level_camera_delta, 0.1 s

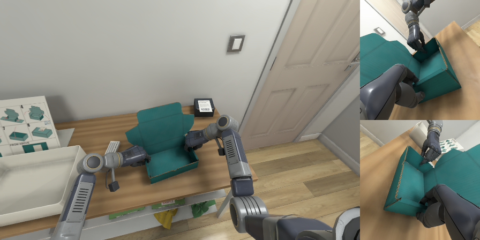R 54 613 425, -11 98 15, -99 -10 -3, 0, tips 10 39 123, 17 55 123, 7 45 62, -10 43 56, -22 41 51. L -157 611 355, 22 94 26, -80 33 -51, 0, tips 11 -39 123, 16 -57 124, 7 -45 63, -10 -43 56, -22 -42 51. Base. Camera 659, 0 69 72, 100 0 0

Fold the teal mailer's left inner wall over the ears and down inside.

R498507498499499500500t506528487i503479489m500500501r500500500l500500500 L509510495499498503500t508473487i505523488m500500500r500501500l500500500 B500500500
